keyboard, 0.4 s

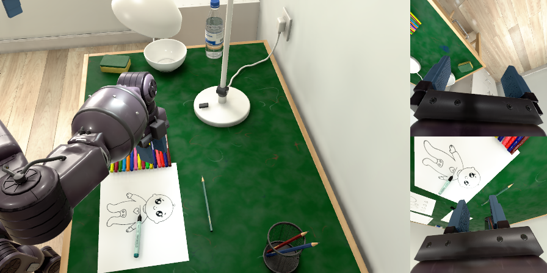R -125 724 622, 13 97 -21, 57 10 81, 38. L -526 516 947, 0 100 0, -80 0 60, 94. Camera 871, 0 73 68, 100 0 0

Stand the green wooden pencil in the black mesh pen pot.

R> d39 f18 w19 k1 e16 l3
